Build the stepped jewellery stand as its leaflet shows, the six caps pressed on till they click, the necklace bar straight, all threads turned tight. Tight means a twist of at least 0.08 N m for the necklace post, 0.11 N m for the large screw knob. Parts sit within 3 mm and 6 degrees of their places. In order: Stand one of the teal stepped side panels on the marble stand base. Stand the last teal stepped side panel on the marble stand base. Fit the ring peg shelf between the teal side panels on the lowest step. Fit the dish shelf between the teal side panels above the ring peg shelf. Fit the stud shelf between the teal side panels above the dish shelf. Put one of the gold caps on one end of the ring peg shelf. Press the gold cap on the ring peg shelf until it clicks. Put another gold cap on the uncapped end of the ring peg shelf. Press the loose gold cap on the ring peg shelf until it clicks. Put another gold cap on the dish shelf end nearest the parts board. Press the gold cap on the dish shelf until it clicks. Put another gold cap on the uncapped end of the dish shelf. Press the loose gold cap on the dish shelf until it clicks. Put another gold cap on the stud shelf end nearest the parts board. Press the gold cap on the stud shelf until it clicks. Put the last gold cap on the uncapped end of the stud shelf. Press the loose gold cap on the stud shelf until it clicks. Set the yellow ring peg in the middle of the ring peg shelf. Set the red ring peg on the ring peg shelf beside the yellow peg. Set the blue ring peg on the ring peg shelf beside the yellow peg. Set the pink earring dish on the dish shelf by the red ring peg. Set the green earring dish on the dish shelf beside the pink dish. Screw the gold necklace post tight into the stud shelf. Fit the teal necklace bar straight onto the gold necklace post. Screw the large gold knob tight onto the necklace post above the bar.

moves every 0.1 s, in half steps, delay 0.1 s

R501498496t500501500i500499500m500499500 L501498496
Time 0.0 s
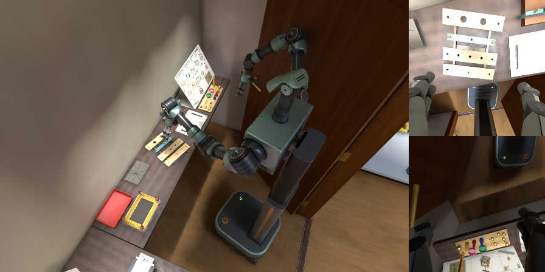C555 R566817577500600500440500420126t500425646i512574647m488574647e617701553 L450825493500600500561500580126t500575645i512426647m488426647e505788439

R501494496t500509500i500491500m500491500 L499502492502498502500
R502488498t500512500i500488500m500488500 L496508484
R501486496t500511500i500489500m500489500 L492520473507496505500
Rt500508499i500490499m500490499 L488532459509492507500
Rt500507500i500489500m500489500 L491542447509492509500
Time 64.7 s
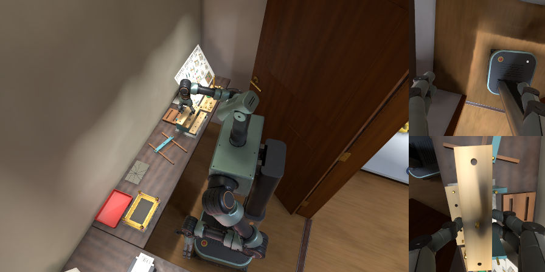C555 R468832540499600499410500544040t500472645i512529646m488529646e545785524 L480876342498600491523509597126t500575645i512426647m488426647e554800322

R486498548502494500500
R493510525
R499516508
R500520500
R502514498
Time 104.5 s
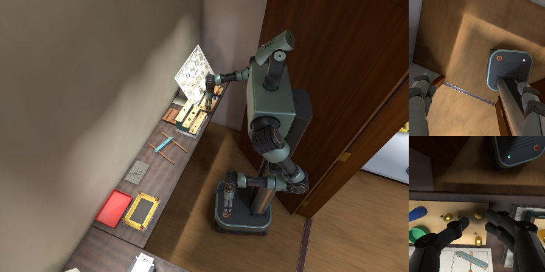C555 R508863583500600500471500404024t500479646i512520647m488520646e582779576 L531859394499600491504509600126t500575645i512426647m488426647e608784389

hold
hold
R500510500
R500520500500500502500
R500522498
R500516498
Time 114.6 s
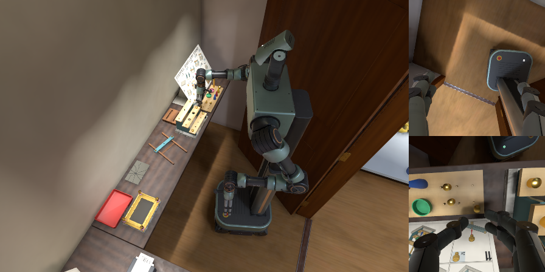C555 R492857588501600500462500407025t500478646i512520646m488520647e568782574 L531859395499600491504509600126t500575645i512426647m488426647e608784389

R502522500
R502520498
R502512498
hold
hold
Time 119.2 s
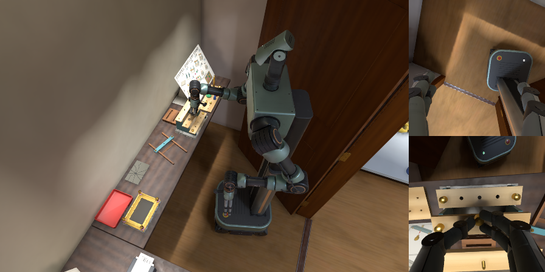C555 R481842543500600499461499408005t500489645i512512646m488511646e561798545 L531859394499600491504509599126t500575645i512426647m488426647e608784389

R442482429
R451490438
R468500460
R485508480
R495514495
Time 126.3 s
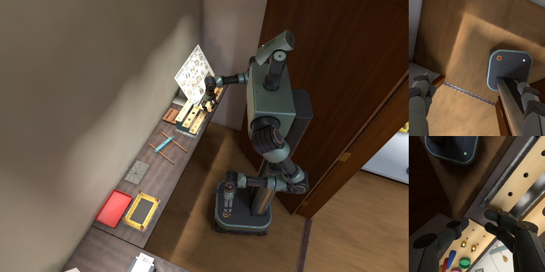C555 R507850566500600500402500479024t500479645i512520646m488520646e585781572 L531859394499600491504509600126t500575645i512426647m488426647e608784389

R511512579500538500500
R510512577500536500500
R510514577500536500500
R510516575500536500500
R511524567500532502500
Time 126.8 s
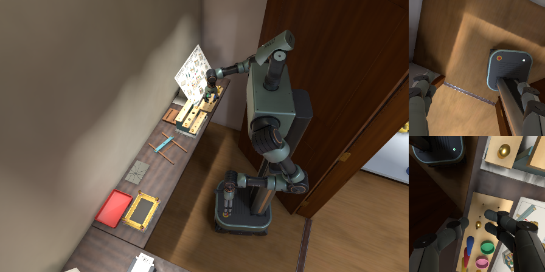C555 R510854587500600500401500514024t500479645i512520646m488520646e584768585 L531859395499600491504509600126t500575645i512426647m488426647e608784389

R509532555502526502500
R507530533502516500500
R502524512
R500520500
R500518498
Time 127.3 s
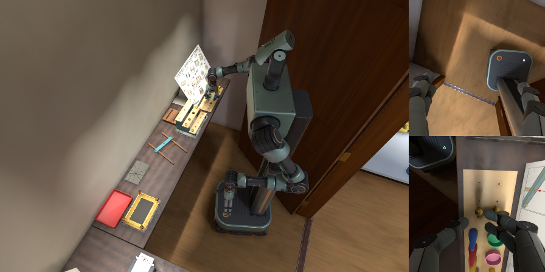C555 R511861597500600500405500530024t500479645i512520646m488520646e582769585 L531859395499600491504509599126t500575645i512426647m488426647e608784389

R500510498
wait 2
R502498498
hold
R501498496
hold
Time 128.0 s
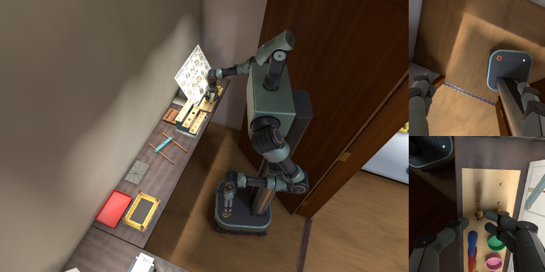C555 R511864597500600500404500529024t500479645i512520646m488520646e582772583 L531859395499600491504509599126t500575645i512426647m488426647e608784389

hold
hold
R500512498
R500522498498500500500
R500522498
R500516498
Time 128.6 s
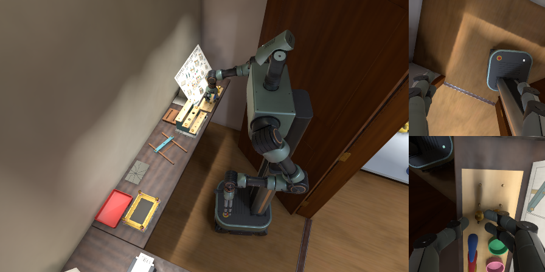C555 R511866597500600500404500529024t500479645i512520646m488520646e581774581 L531859395499600491504509600126t500575645i512426647m488426647e608784389

R500514498
R500512498
hold
hold
hold
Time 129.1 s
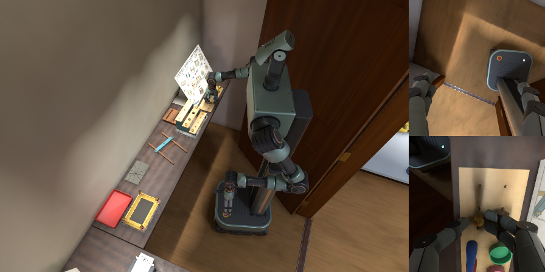C555 R511870597500600499404500529024t500479645i512520646m488520646e580777578 L531859395499600491504509600126t500575645i512426647m488426647e608784389

hold
hold
R500498500
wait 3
Rt500504500i500496500m500495500
hold
Rt500504500i500496500
Rt500504500i500496500m500495500
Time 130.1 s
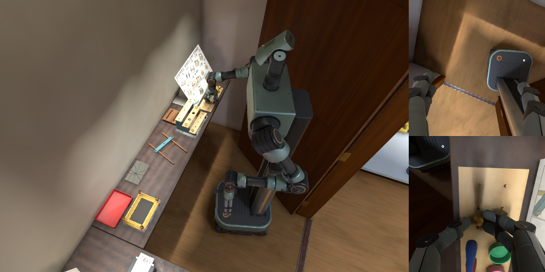C555 R511870597500600500404500529017t500482645i512517646m488516646e580777578 L531859395499600491504509600126t500575645i512426647m488426647e608784389

Rt500504500i500496500m500495500
Rt500504500i500496500
Rt500504500i500496500m500496500
Rt500502500i500499500m500498500
Rt500504498i500497498m500496498
Rt500505497i500497498m500496498
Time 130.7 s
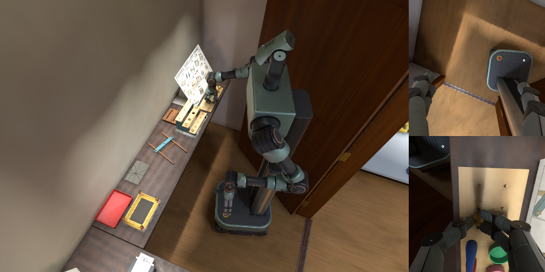C555 R511870597500600500404500529008t500487646i512512647m488511647e580777578 L531859395499600491504509600126t500575645i512426647m488426647e608784389

R502492500t500507497i500495498m500494498
R502480500t500506498
R497470496500498500500
R493464493500494500500t500506498
R482458486500482500500
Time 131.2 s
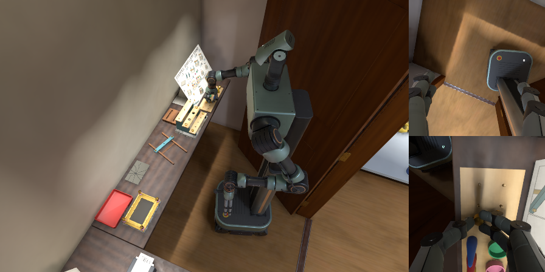C555 R511867597500600500404500529006t500488645i512511646m488510646e581774581 L531859395499600491504509599126t500575645i512426647m488426647e608784389

R469452478500468500500
R455444468500454500500i500495499
R444440459500442500500
R433436453500432502500t500507498m500494498
R431434451500428502500t500507497
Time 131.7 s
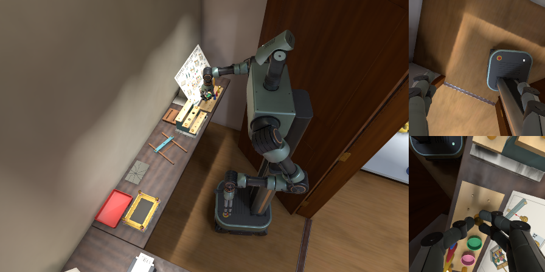C555 R503855592500600500400500502005t500488645i512511646m488510646e577773582 L531859395499600491504509599126t500575645i512426647m488426647e608784389

R431432451500428500500t500508497i500495498m500494497
R431432451500428500500
R435436452500430500500i500494498
R442444457500436500500
R451456464500448500500
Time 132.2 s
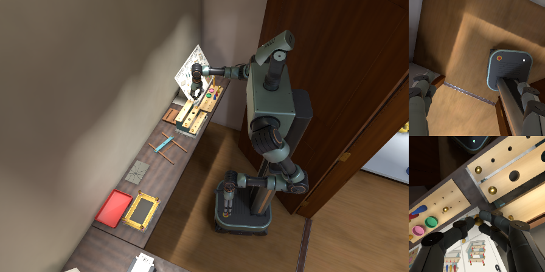C555 R485838579499600499420499440005t500488645i512511646m488510646e563781575 L531859395499600491504509599126t500575645i512426647m488426647e608784389

R462468471500458500500
R473482479500470500500
R486496488500482500500
R495508495500492502500
R500516498
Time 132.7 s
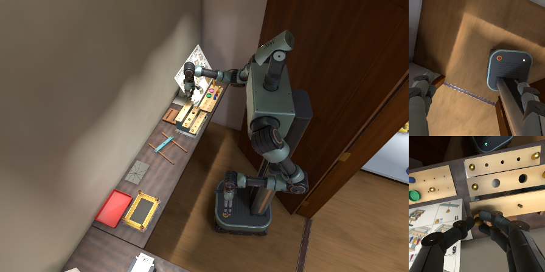C555 R473830572500600499450499414005t500488645i512511646m488510646e551785567 L531860394500600491504509600126t500575645i512426647m488426647e608784389

R502516500
R502506500500500500500
R502500498
hold
hold
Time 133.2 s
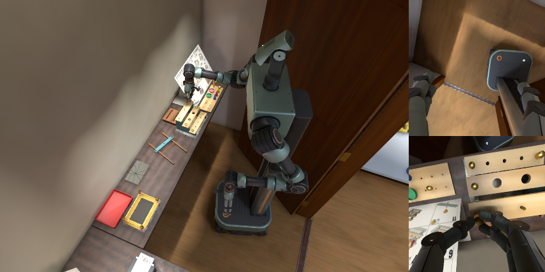C555 R473833572499600499452499412005t500488645i512511646m488510646e552786566 L531859395499600491504509600126t500575645i512426647m488426647e608784389

R502506498
R502514498
R504516497
R504512499
R502510500
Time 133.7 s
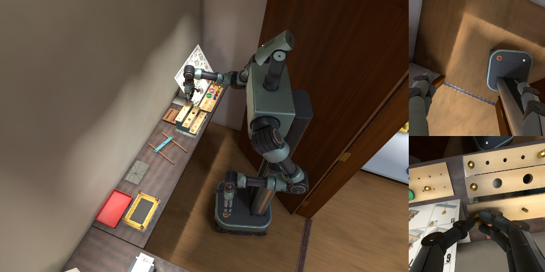C555 R473835571499600499452499412005t500488645i512511646m488510646e552787565 L531860394500600491504509600126t500575645i512426647m488426647e608784389

R502508500
hold
hold
hold
Rt500504498i500497499m500497499
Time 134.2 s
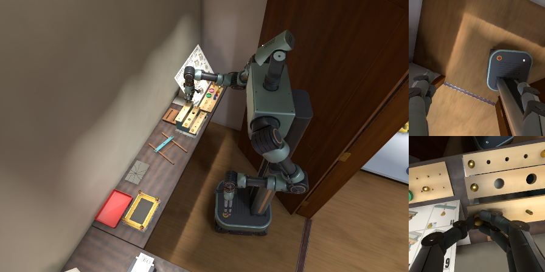C555 R473837571499600499452499412005t500488645i512511646m488510646e552787564 L531860394500600491504509600126t500575645i512426647m488426647e608784389

Rt500501500i500499500m500499500
Rt500498500i500502500m500502500
Rt500497500i500503500m500503500
Rt500496500i500504500m500504500
Rt500493500i500507500m500508500
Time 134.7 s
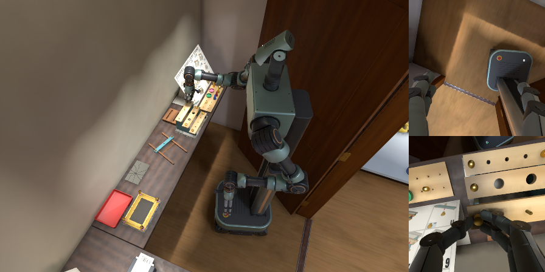C555 R473837571499600499452499412010t500486645i512513647m488512646e552787564 L531860394500600491504509600126t500575645i512426647m488426647e608784389

hold
hold
hold
hold
R502492498
R502478498
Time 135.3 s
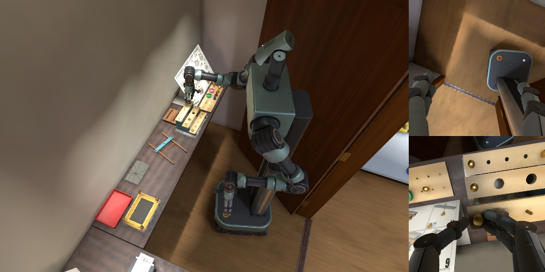C555 R473837571499600499452499412023t500479645i512520647m488519646e552787564 L531860394500600491504509600126t500575645i512426647m488426647e608784389

R497474492502500498500
R491482481
R488492473
R488498473
R492500483
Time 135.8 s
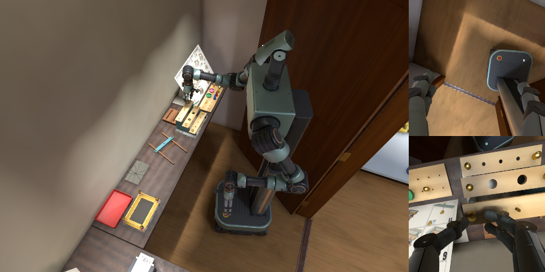C555 R471833568500600500452500413023t500479645i512520647m488519646e549788562 L531859395499600491504509599126t500575645i512426647m488426647e608784389

R499500492
hold
hold
hold
R502502500
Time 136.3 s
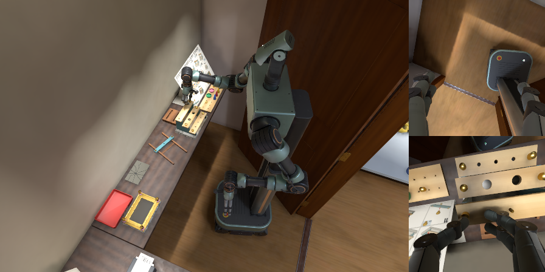C555 R470834566500600500452500412023t500479645i512520647m488519646e548789560 L531859395500600491504509600126t500575645i512426647m488426647e608784389

R502508500
R502512500
R502516500
R502520500t500498501
R502522502t500497502
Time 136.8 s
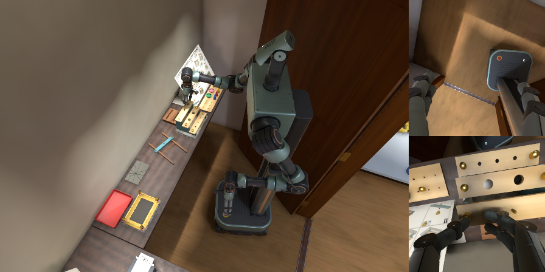C555 R470835566500600500452500412022t500481644i512520647m488519646e548789559 L531860394499600491504509600126t500575645i512426647m488426647e608784389

R502522502t500495503
Rt500493504
Rt500492504
Rt500491504
R502520500t500490504
R502510500t500489505
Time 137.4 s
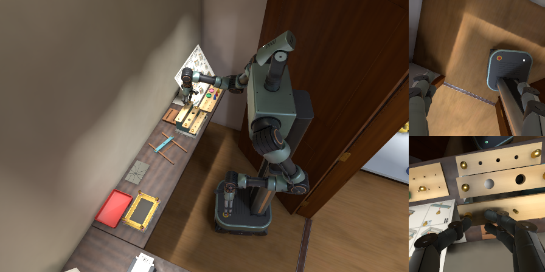C555 R470835566500600501452501412019t500483643i512520647m488519646e548789559 L531860394499600491504509600126t500575645i512426647m488426647e608784389

R502498502
R505486505t500491504
R509476509498502500500t500495502
R519476522t500502499
R531484538500504502500t500506497
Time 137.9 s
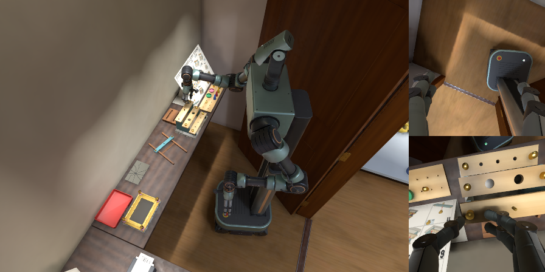C555 R471832568501600500451500413030t500472648i512520647m488519646e548788561 L530860395500600491504509600126t500575645i512426647m488426647e608784389

R544504557500506500500t500506497
R552520572498508500500
R559532581498508500500
R559538581500508500500t500501500
R561544577500510500500
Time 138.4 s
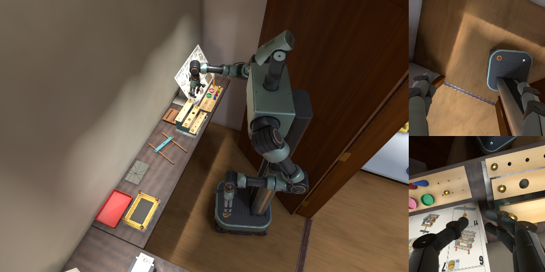C555 R484836585500600500446500416024t500478645i512520647m488519646e561779577 L531859395500600491504509600126t500575645i512426647m488426647e608784389

R562550568500512502500
R557556551502512502500
R553564533502514500500
R545568516500514500500
R537566505500512500500
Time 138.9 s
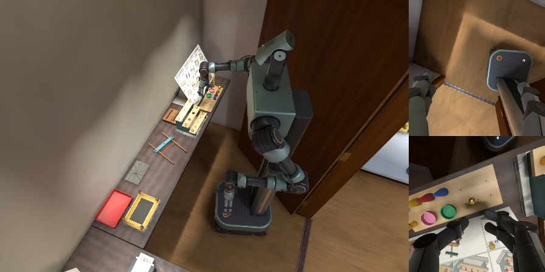C555 R499852600500600500436500423024t500479645i512520647m488519646e573771585 L531859395499600491504509600126t500575645i512426647m488426647e608784389

R522548499
R510530497502504500500
R504522497
R502518498
R502510498
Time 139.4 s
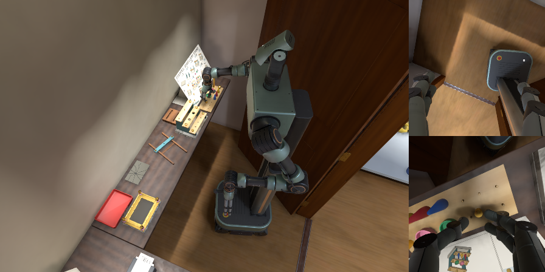C555 R503863600500600500433500426024t500479645i512520647m488519646e574776580 L531859395499600491504509600126t500575645i512426647m488426647e608784389

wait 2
R500498498
R500500498
R500510500
R498520500498498500500
R498522498
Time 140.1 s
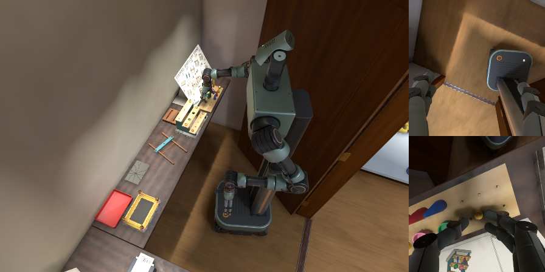C555 R503865600500600500433501426024t500479645i512520647m488519646e574777579 L531859395499600491504509600126t500575645i512426647m488426647e608784389

R500518498
R502512498
R502512498
hold
hold
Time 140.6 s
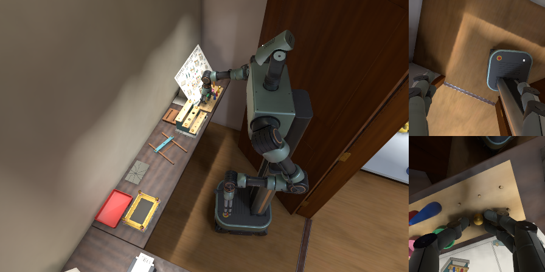C555 R502870600500600499433500425024t500479645i512520647m488519646e571780576 L531859395499600491504509600126t500575645i512426647m488426647e608784389

R502498500
hold
Rt500504500i500496500m500496500
Rt500505500i500495500
Rt500505500i500495500m500496500
Rt500505500i500495500m500496500
Rt500505500i500495500m500496500
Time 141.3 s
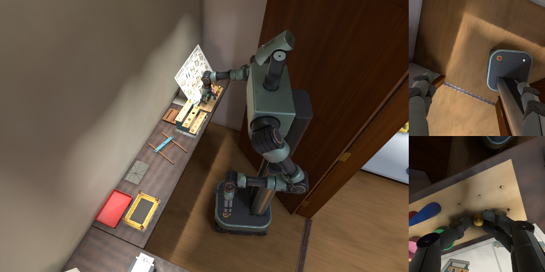C555 R502870600500600499433500426016t500483645i512516647m488516646e571780576 L531859395499600491504509600126t500575645i512426647m488426647e608784389

Rt500505500i500495500m500496500
Rm500496500
Rt500503499i500498499m500499500
Rt500506497i500496497m500497498
Rt500507496i500495497m500496498
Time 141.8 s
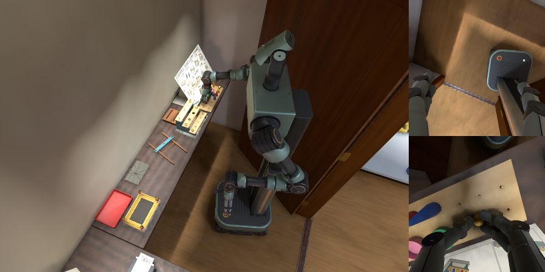C555 R502870600500600500433500426008t500487646i512512647m488512647e571780576 L531859395499600491504509600126t500575645i512426647m488426647e608784389

R502496498t500508497i500493498m500494498
R500486498i500493498
R500472498t500506498
R499456496
R499446492
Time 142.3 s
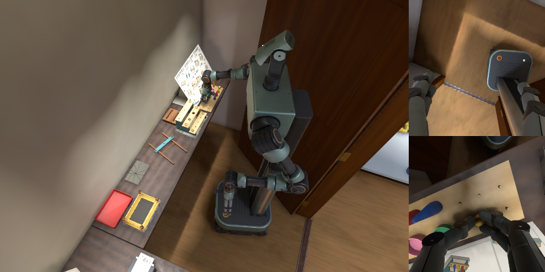C555 R502867600500600500433500426005t500489645i512511646m488511646e572779577 L531859395499600491504509600126t500575645i512426647m488426647e608784389

R493436477500498500500
R484428458500494500500
R475432435500492500500t500507497i500492497
R469444419500490500500
R463454404498490500500
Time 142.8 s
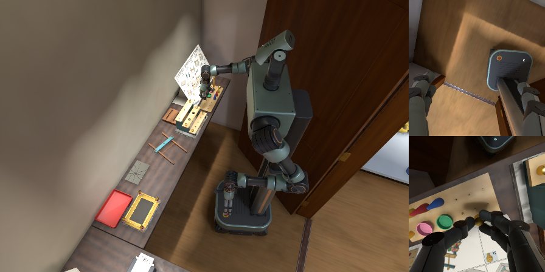C555 R500853594500600500435500424005t500489645i512511646m488511646e575773583 L531859395499600491504509599126t500575645i512426647m488426647e608784389

R458462401498488500500t500505498i500495498m500497499
R455466403500488500500
R450464402500488502500
R445466409501488504500
R437466410501488504500
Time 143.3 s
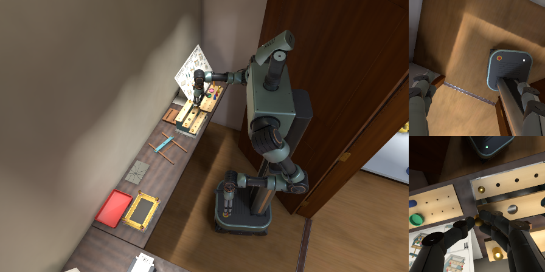C555 R487841567499600500444499417005t500489645i512511646m488511646e567787568 L531859395499600491504509599126t500575645i512426647m488426647e608784389

R432466416501488506500
R426466419501488506500
R427470423501490506500
R425470423501490506500
R432478432500490502500
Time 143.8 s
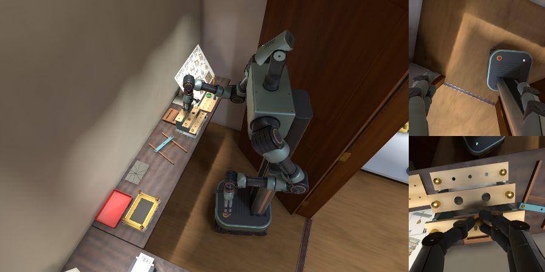C555 R468832545494600500454497412005t500489645i512511646m488511646e548796542 L531860394499600491504509599126t500575645i512426647m488426647e608784389

R444486443499490496500
R467496466499494492500
R484504484499498490500
R495514497
R502518500
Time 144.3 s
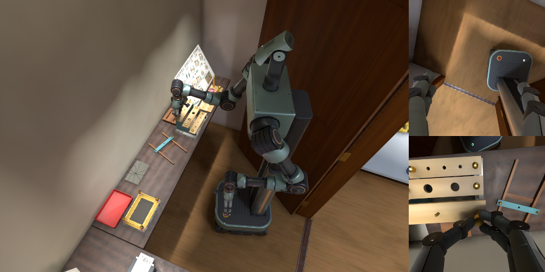C555 R456830532499600499459499409005t500489645i512511646m488511646e533793528 L531860394500600491504509600126t500575645i512426647m488426647e608784389

R504512501
hold
hold
hold
R502506502
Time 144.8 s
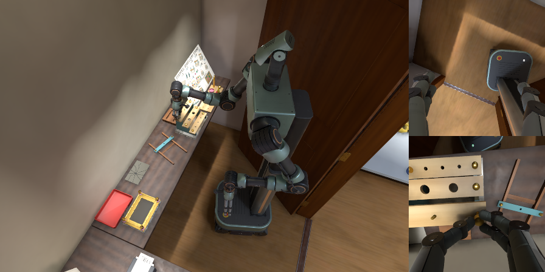C555 R456833532499600499459499409005t500489645i512511646m488511646e533793528 L531860394500600491504509600126t500575645i512426647m488426647e608784389

R504514501
R504516501500498500500
R504512501
R502510502
R502508500
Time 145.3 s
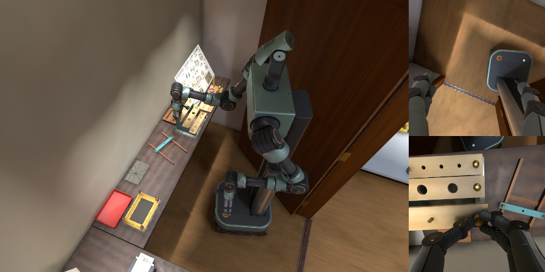C555 R456836533499600499460499408005t500489645i512511646m488511646e534793528 L531860394499600491504509600126t500575645i512426647m488426647e608784389

R502504500
hold
hold
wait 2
Rt500503499i500496499m500497499
Rt500501500i500499500m500499500
